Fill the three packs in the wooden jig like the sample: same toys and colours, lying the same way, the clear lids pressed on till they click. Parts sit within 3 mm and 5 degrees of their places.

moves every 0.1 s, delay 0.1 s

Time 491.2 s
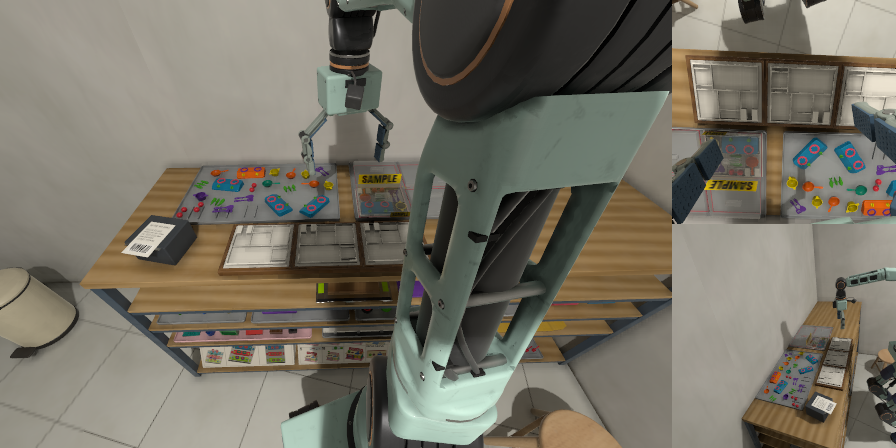C545 R506577371500600500406500466138e524502285

hold
B500501500
B501504498
B503507496
B504511495
B505514494
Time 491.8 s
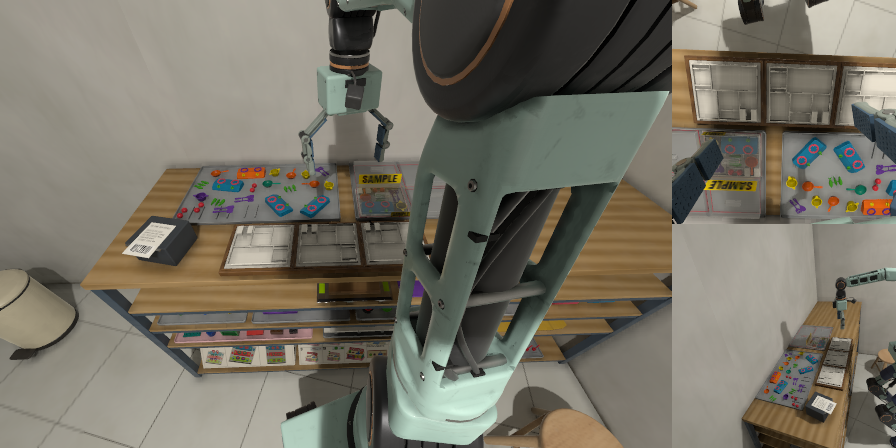C545 R506577371500600500406500466138e523502285

B506517492
B508521490
B509524489
B510527488
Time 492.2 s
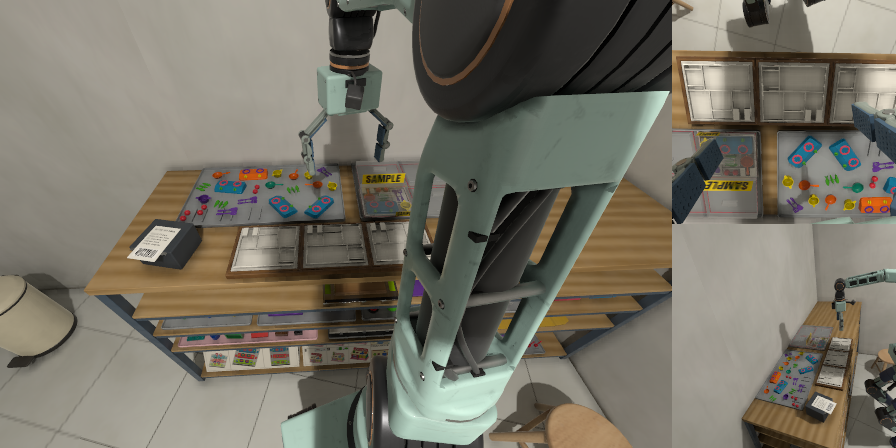C545 R506577371500600500406500466138e522503285

B510528487
B511530485
B512532484
B513535483
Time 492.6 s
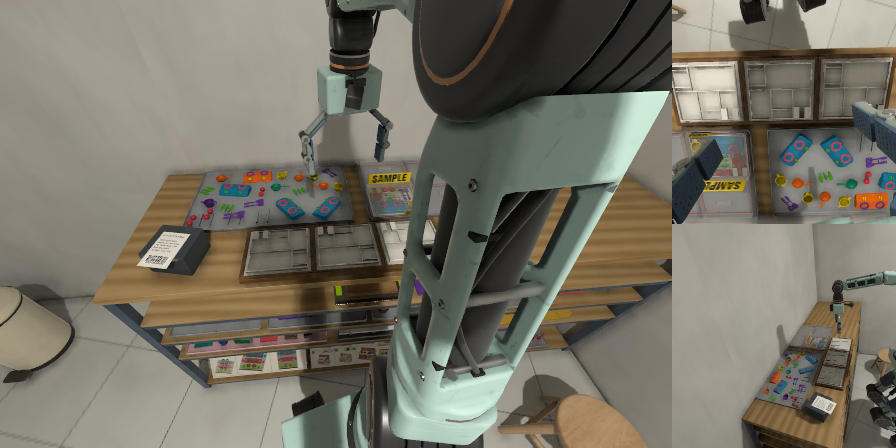C545 R506577371500600500406500466138e524502285

B513536484
B514537483
B514538482
B514537482
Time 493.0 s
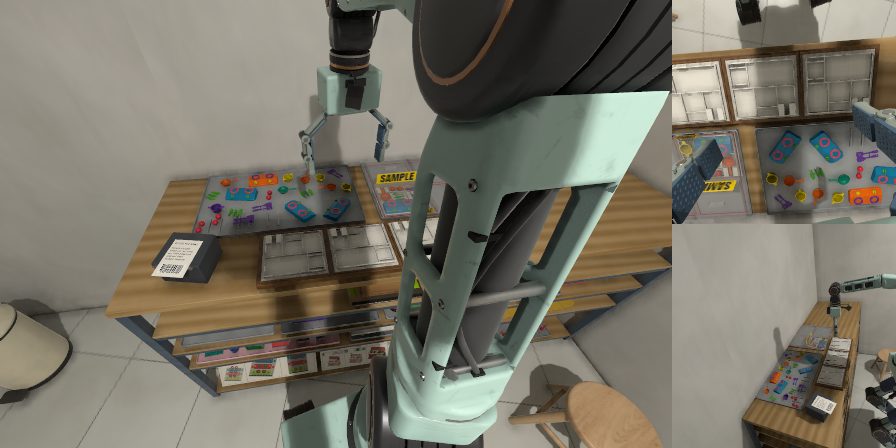C545 R506577371500600500406500466138e524502285

B514538482
B514538482
B514537483
B513536483
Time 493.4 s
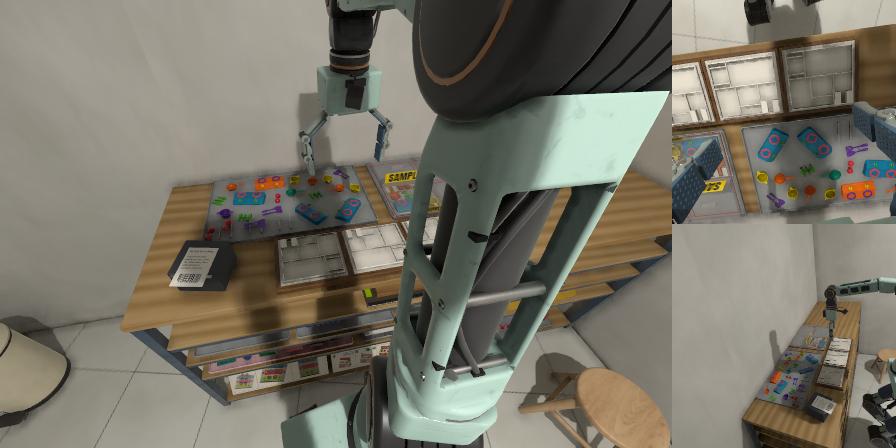C545 R506577371500600500406500466138e522502285

B513535483
B512533484
B512531486
B510529487
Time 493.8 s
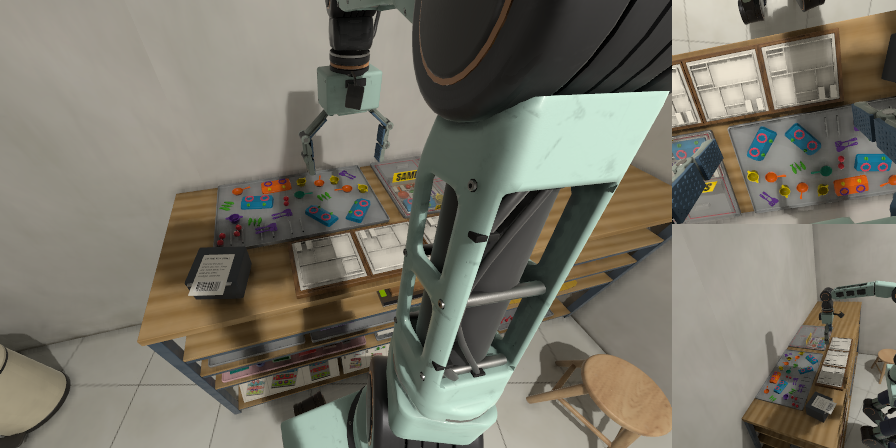C545 R506577371500600500406500466138e522502285

B509527487
B509524488
B508520490
B507518492
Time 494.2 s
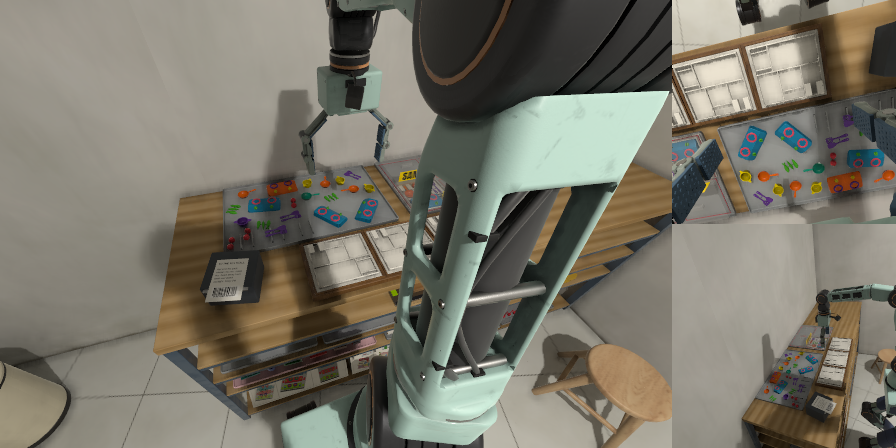C545 R506577371500600500406500466138e524502285

B505514494
B504511495
B502507496
B501504498
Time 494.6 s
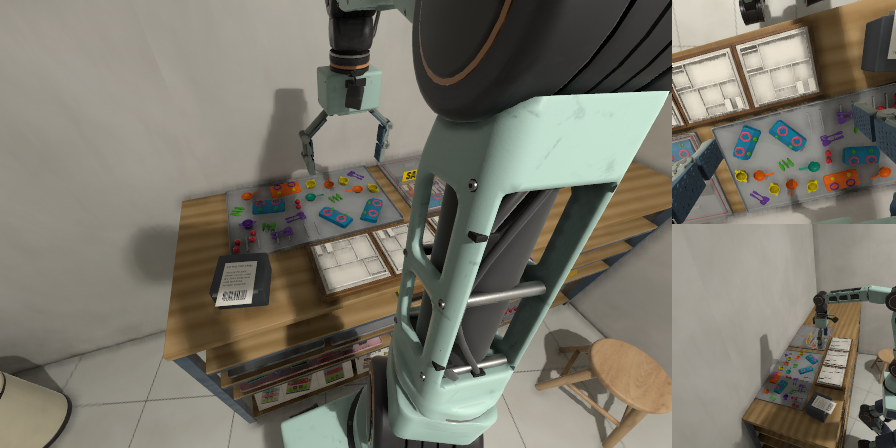C545 R506577371500600500406500466138e523503285

hold
hold
hold
R490506505500497501460
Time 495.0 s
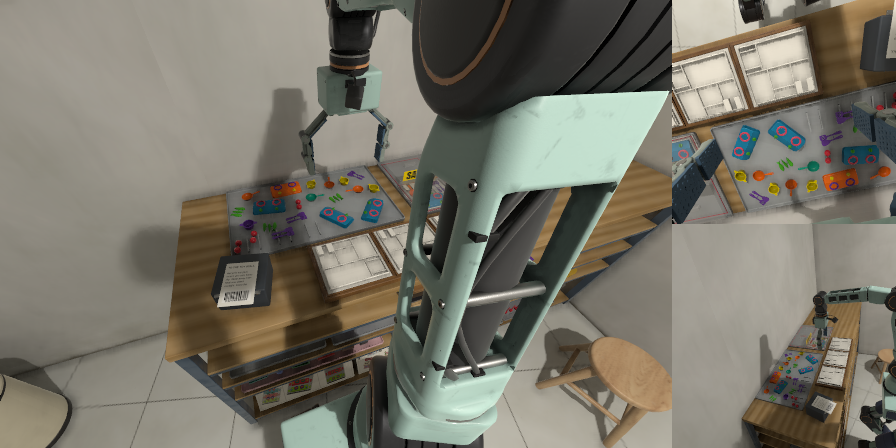C545 R506577371500600500406500466138e524503285

R478514511500494503460
R465523518501489505460
R455528523502485507460
R450531526503483509460
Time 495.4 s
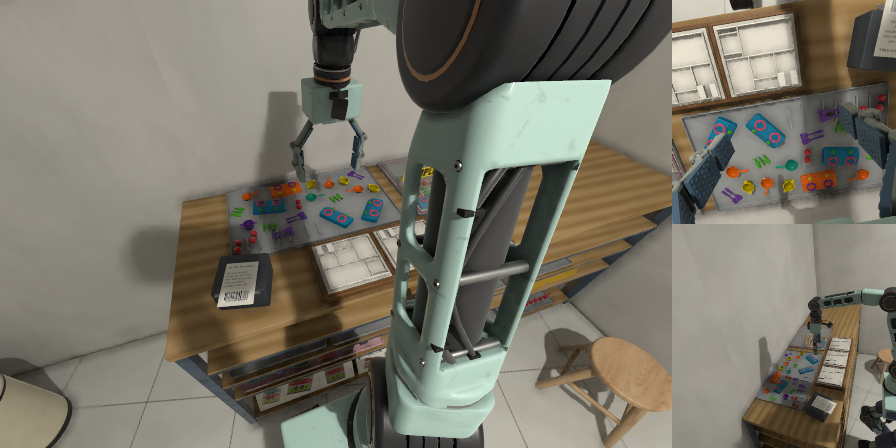C545 R494584376494600500411495455111e523504291

R447533527504481510460
R448533526505480510465
R448532526506480510500
R448533527507479511500
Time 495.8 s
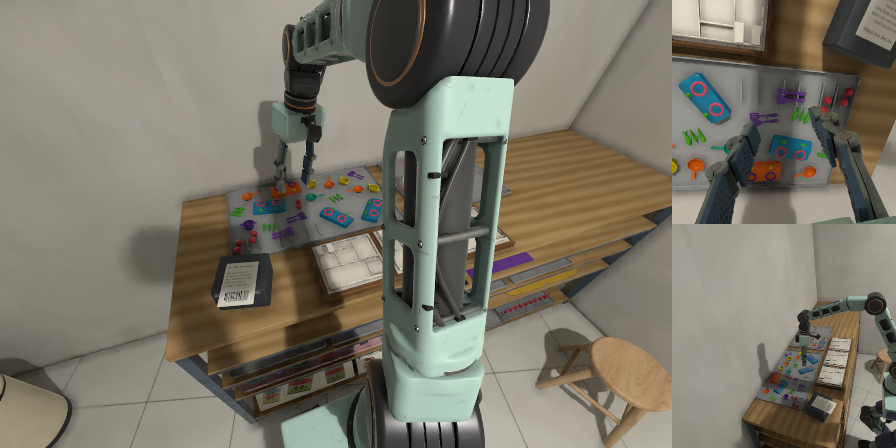C545 R469600389478598501432486428054e520512311

R448532526508479511500
R447532527509480511500
R449531526510481510500
R448532526511481510500
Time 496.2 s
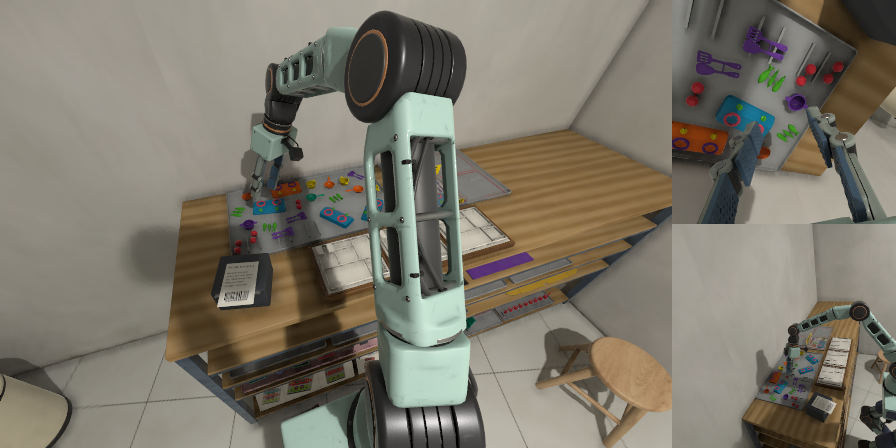C545 R446614401463593503460487409054e517524327

R449532526510482510500
R451534526510484509500
R456533523509487508500
R468528516508491506500
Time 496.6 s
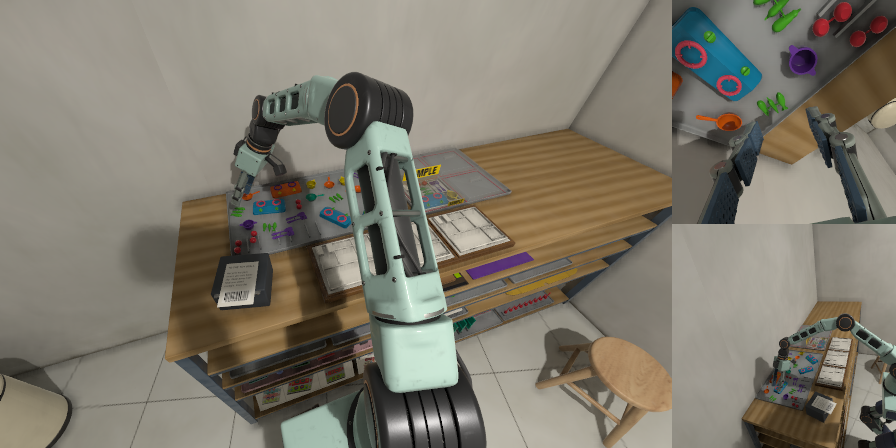C545 R424629411451587504485496401054e510543341

R483522509505495504500
R494510504503498502500
hold
hold
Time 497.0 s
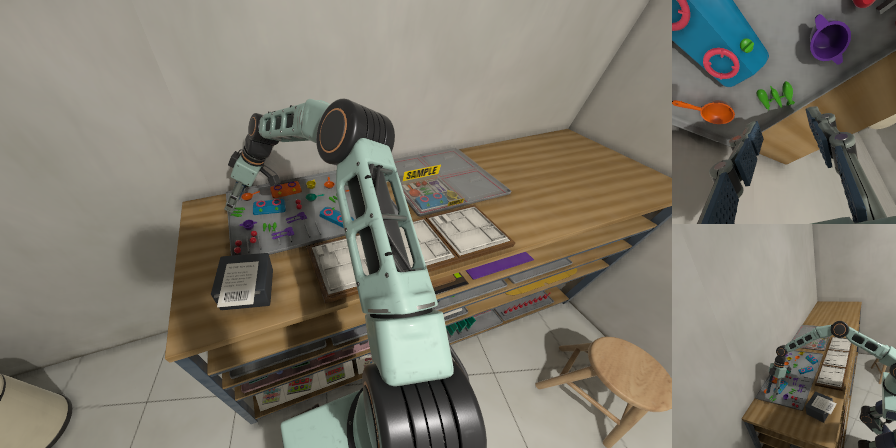C545 R420635413448585505489500401054e509548344

R501500500
R500502500500500500495
R500508501
R500514501
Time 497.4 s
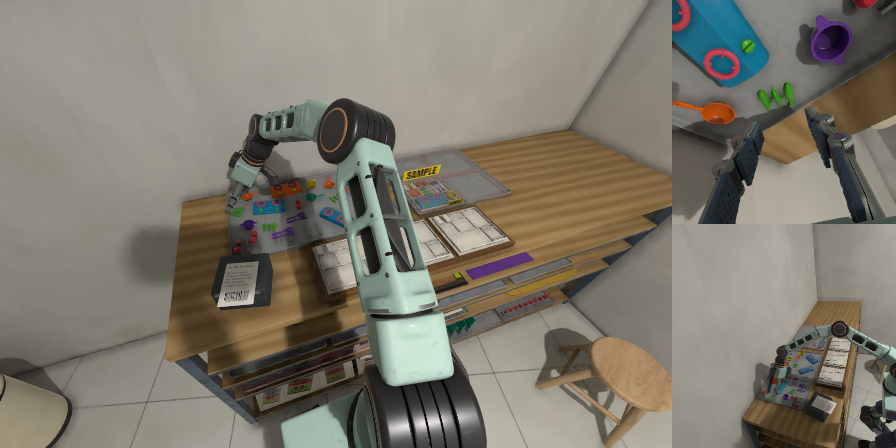C545 R420635414448585506489500401049e509548344

R500515501
R500513500
R500510500
R500507500
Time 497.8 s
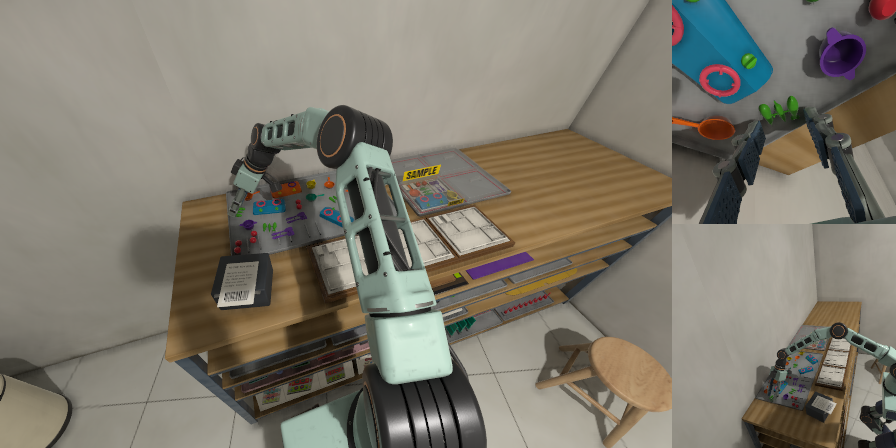C545 R420642414448585505489500401049e508551346

R500504500
R500503500
hold
R500502500500500500489
hold
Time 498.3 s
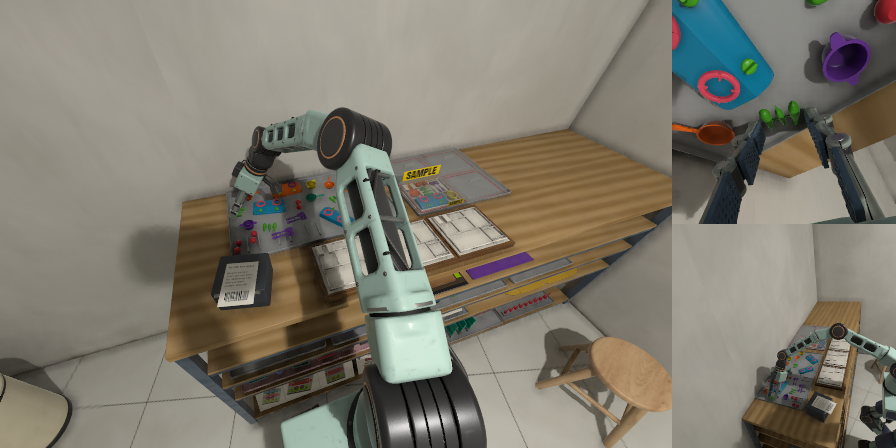C545 R420643414447585506489500401049e508552347

hold
hold
R500502501501500500497
hold
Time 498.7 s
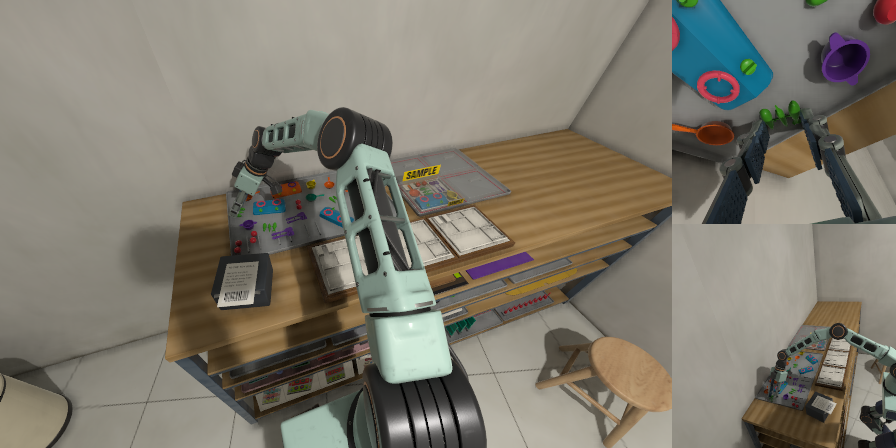C545 R420643414447585505489500401040e508552347

hold
hold
R500491501
R502479500499502499500
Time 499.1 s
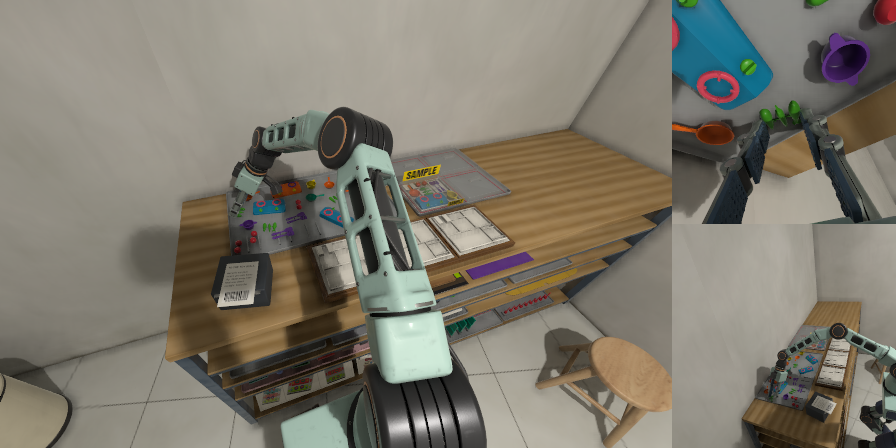C545 R420643414447585506489500401039e509552346

R511470494495510496500
R522473487491519493500
R533482481489526491500
R540493477488530489500
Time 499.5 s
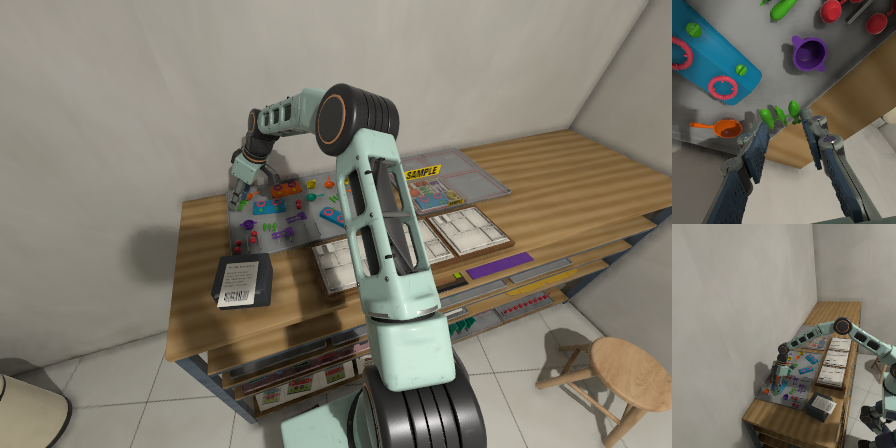C545 R427632410455589508469492405039e508541340

R542498477489532489500
R541499477490534489500
R539500478491535489500
R538501478493536489500
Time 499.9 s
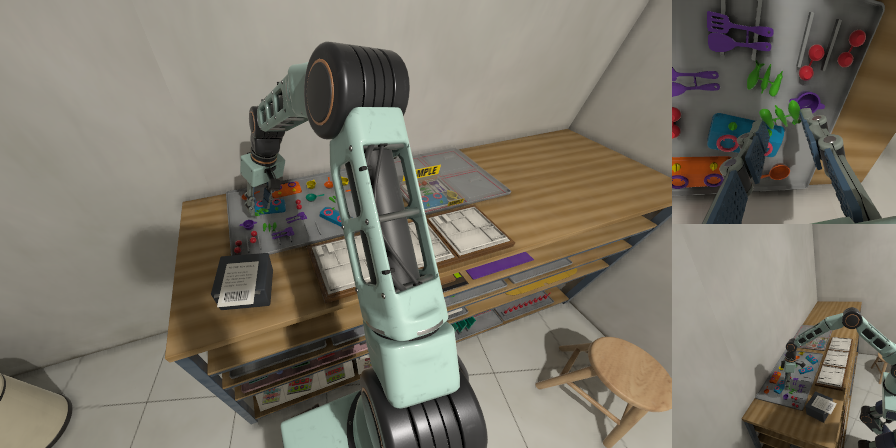C545 R447631399477597511422488439039e505524324

R537500478495535489500
R537500479497536489500
R536500480499535490500
R537500479501536490500
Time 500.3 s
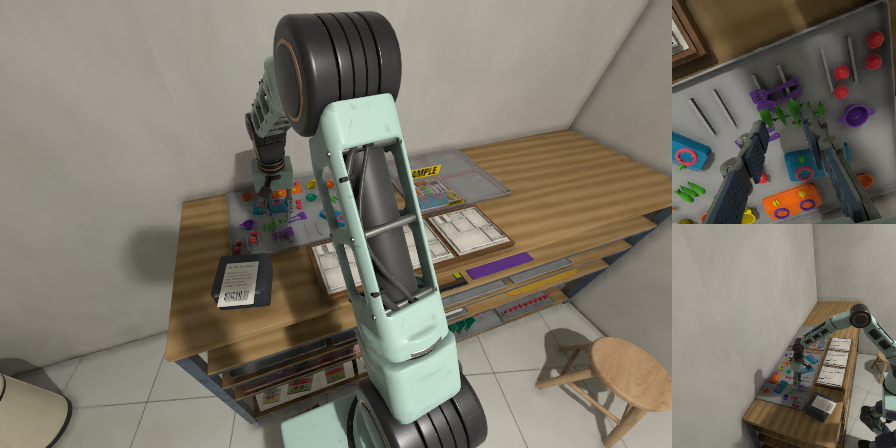C545 R461631391495599513402498483039e501519315

R536500479503535490500
R536500479504535490500
R537500479506535490500
R538500478509535490500
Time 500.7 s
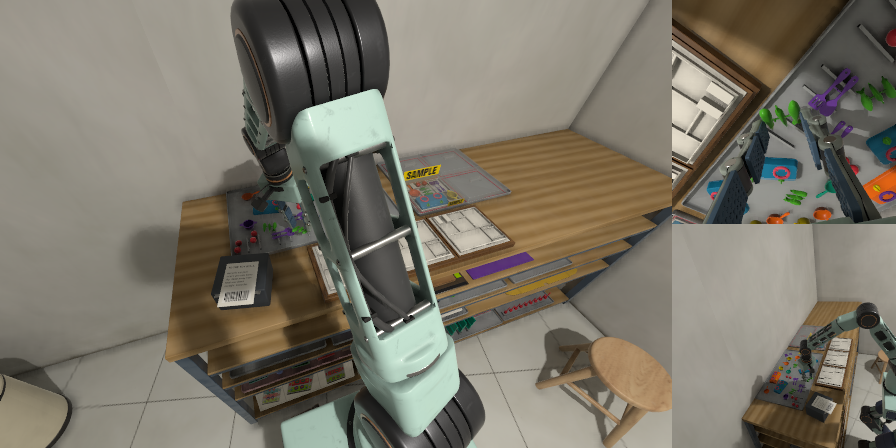C545 R480631380519597515410511542039e496514303

R539500477511534490500e493495482
R541500477512534491500
R542501476514532492500
R541503475514530492500
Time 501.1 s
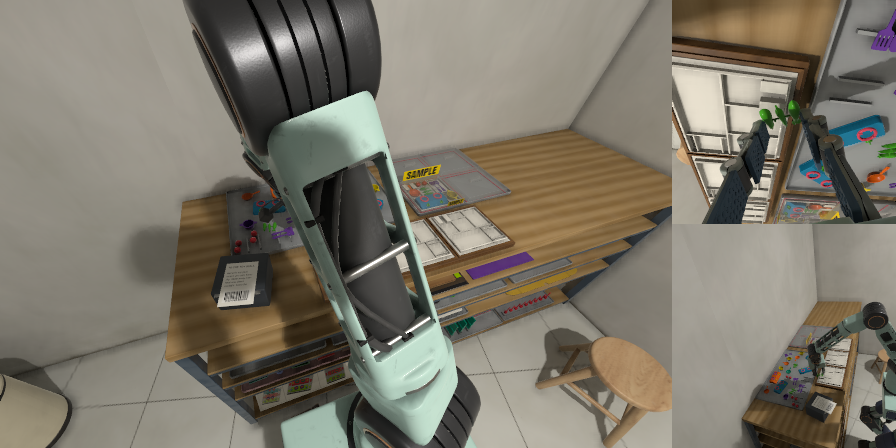C545 R495631372538591517440510579039e494512297

R531507481511522494500
R520510489508514495500
R509507495504507497500
R502502498
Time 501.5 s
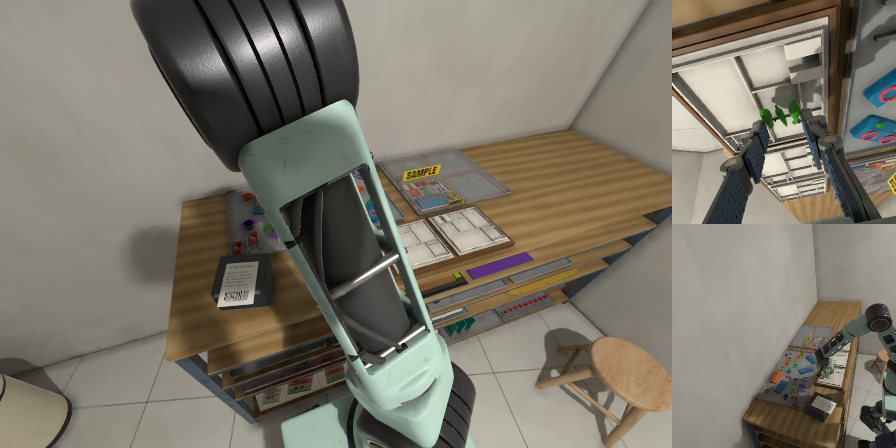C545 R508634364550585518466500594039e490512293

hold
hold
R501504501500501500500
R502508502
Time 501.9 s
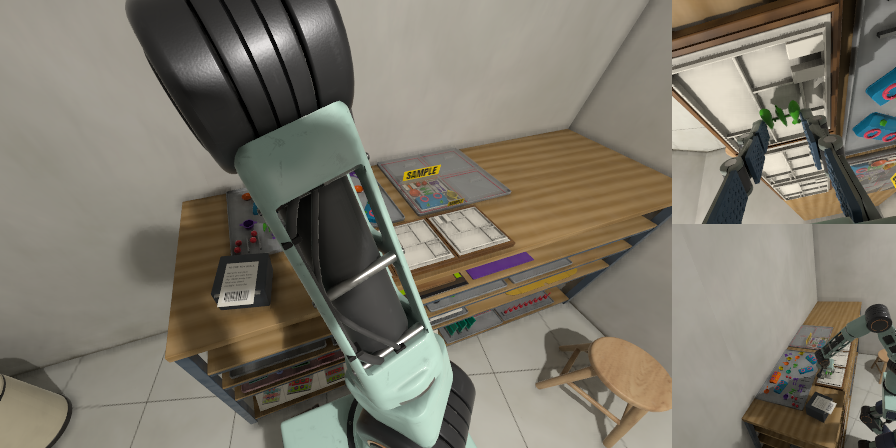C545 R508634364550585518466500594039e490512293

R501508502
R500506501
R500504501
R500503500500500500508
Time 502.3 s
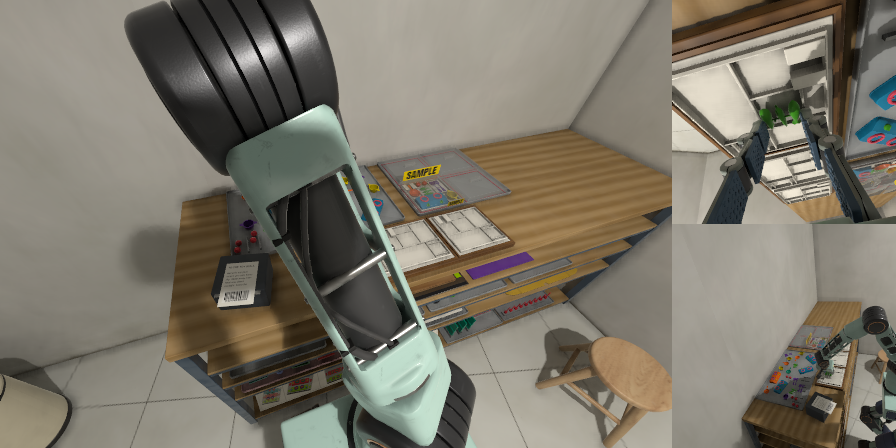C545 R508637365550585518467500594039e487514295

hold
hold
hold
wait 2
R498491503500500500485
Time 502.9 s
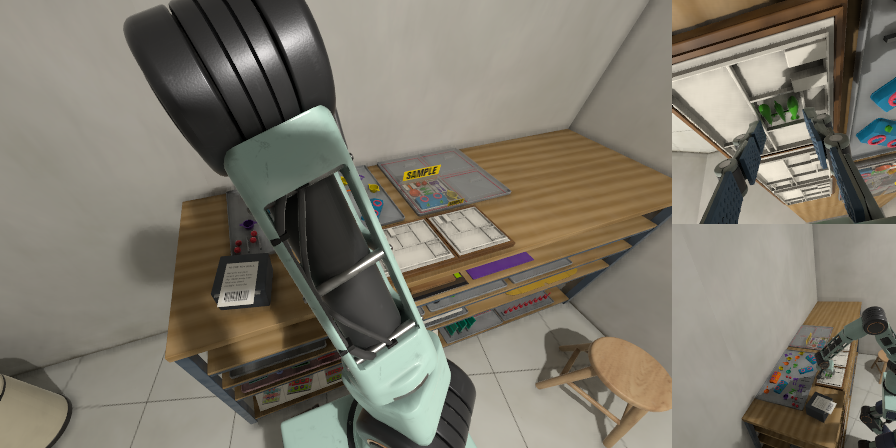C545 R508638365550585518467500594047e487514295

R493483508499499501500
R479485522498498504500
R466491536497497507500
R460497543496497508500
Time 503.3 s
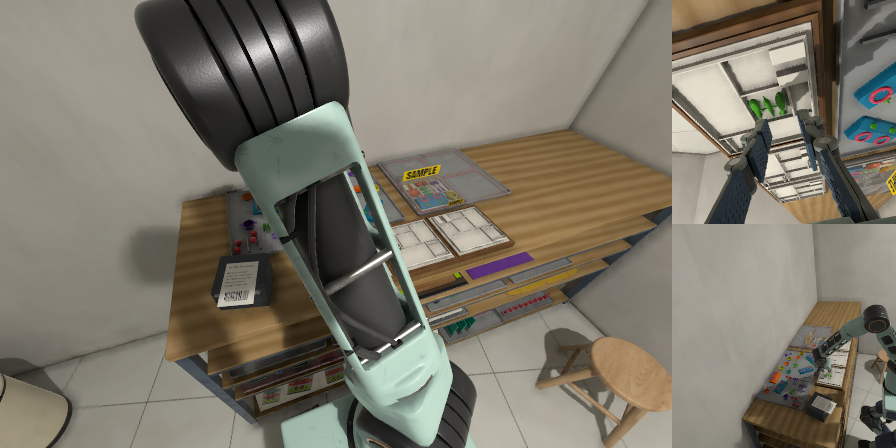C545 R503632370547586517466500594032e489513296

R459500545496496509500
R458501546496495510500
R458501545497495510500
R460502543497496509500
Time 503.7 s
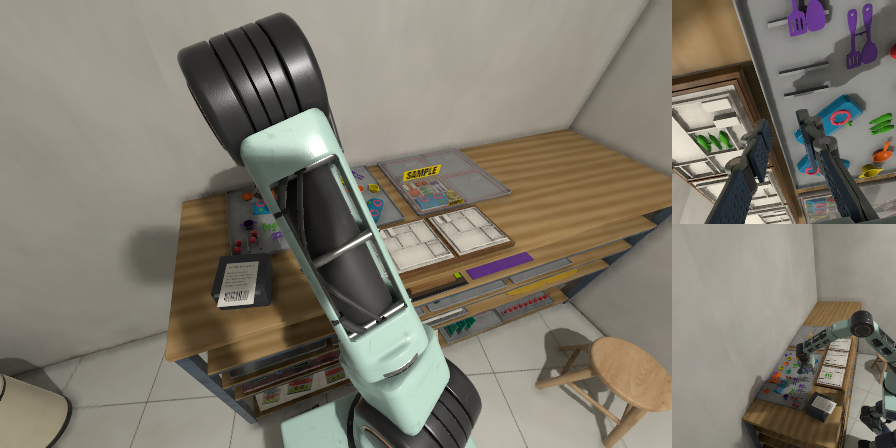C545 R485631389535593513460502592032e486521309

R464503539498496508500
R474507529499497506500
R483508518500498504500
R492506508
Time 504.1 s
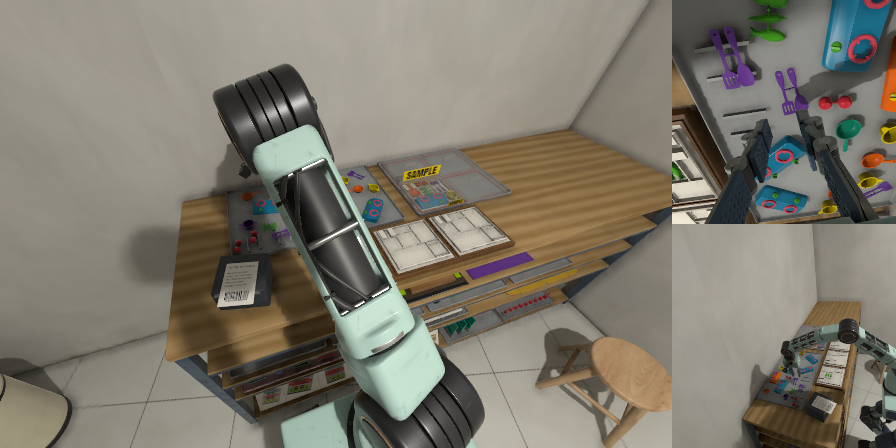C545 R470633405524597511456501590032e484532322

R498502503501500501500
hold
hold
R501509499500499500500
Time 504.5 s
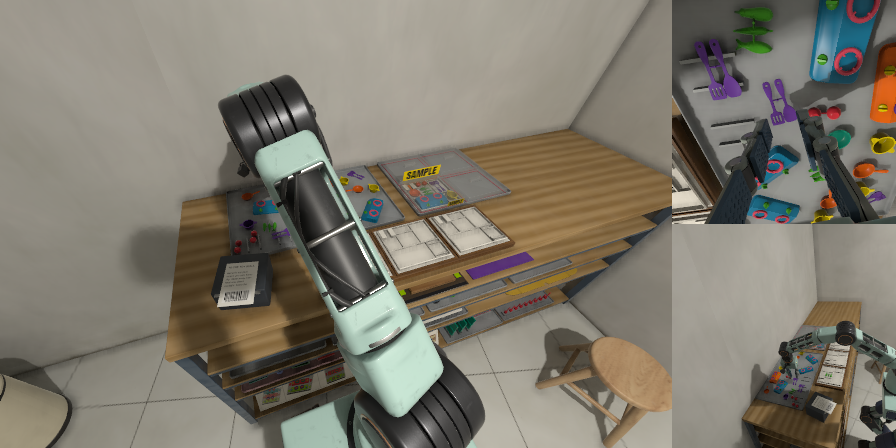C545 R468634407522597511455500589032e483535324

R501517498
R500519499500499500500
R500515500
R500511500
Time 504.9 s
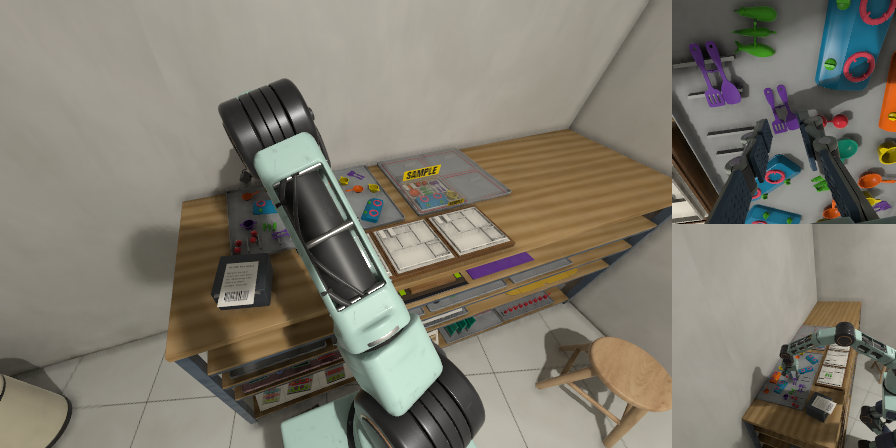C545 R468640407522597511454500589032e482536325

R500508500
R500505500
R500503500
R500502500500500501490
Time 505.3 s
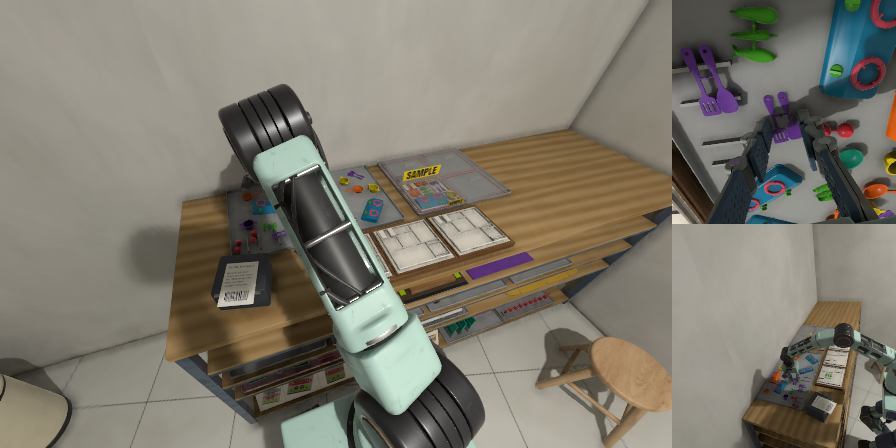C545 R468644407522597511454500589032e482538326

R500502500500500500486
hold
R499502501
hold
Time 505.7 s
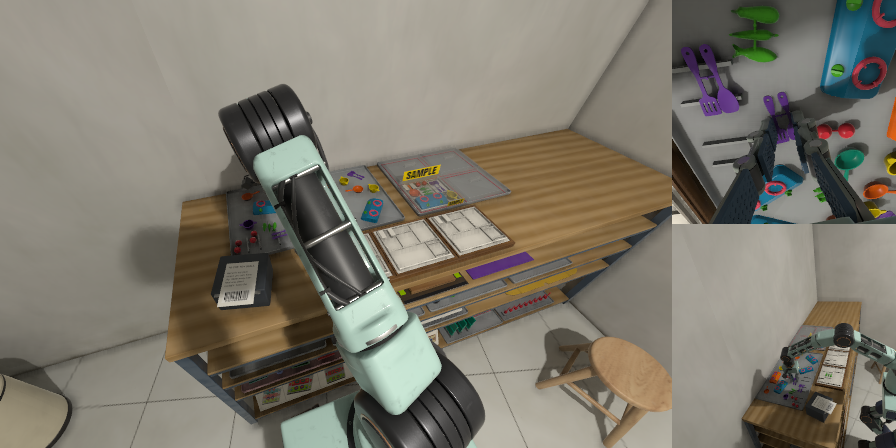C545 R468644407522597511454500589020e482538326

hold
R500490501
R501479499500498501500
R510472494499491501500
R520476487498483501500
